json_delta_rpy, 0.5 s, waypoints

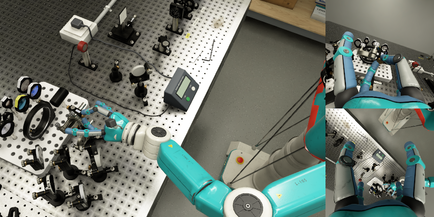R 419 -3 504, 0 0 -100, 0 100 0, 126, tips 0 -73 123, 72 0 123, 0 72 123, -72 0 123. L 718 425 215, 100 7 -4, 7 -46 88, 9, tips 0 11 122, 75 0 122, 0 -11 123, -76 0 121. Camera 385 696 963, 18 -46 -87, -90 -43 4

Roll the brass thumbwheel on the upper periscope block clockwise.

{"right": {"position": {"x": 0.2, "y": -1.3, "z": 0.0}, "rotation": {"roll": 0.1, "pitch": 0.0, "yaw": 0.0}}, "left": {"position": {"x": 0.1, "y": -8.5, "z": -0.7}, "rotation": {"roll": 0.0, "pitch": 0.1, "yaw": -0.6}, "grip": 0.00, "thumb": {"thumb_x": 0.0, "thumb_y": -15.2, "thumb_z": -9.5}, "index": {"index_x": -0.4, "index_y": 0.0, "index_z": 0.2}, "middle": {"middle_x": 0.0, "middle_y": 25.7, "middle_z": -17.6}, "ring": {"ring_x": 0.4, "ring_y": 0.0, "ring_z": 0.2}}}
